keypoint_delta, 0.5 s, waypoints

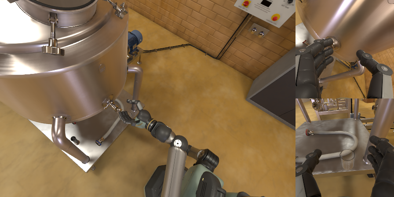R 81 1306 554, -76 23 61, 62 -2 78, 103, tips 0 -61 145, 23 59 146, 0 59 146, -23 59 146. L -8 717 352, -74 26 62, 32 -68 66, 50, tips 0 35 145, 23 -33 147, 0 -33 147, -23 -33 147. Camera 1527, 12 86 50, 99 -14 0

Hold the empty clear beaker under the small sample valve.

R500616500503499504497500497t500501499i500500500m500500500r500500500 L500615500498504497501498502t500500500i500499499m500499499r500499499
